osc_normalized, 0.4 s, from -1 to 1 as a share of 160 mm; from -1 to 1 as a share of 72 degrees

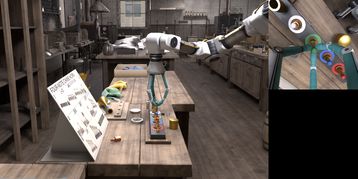R 525 -316 101, -1 0 -100, -21 98 0, 8, tips 0 -9 199, 11 6 199, -8 5 199. Base. Camera 722 1032 471, -7 -97 -22, -100 7 -1

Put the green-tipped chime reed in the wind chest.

[0.006, -0.005, -0.018, 0.011, -0.001, 0.000, 1.00, 0.000, 0.000, 0.000, 0.000, 0.000, 0.000, 0.000, 0.000, 0.000, 0.000, 0.000, 0.000]
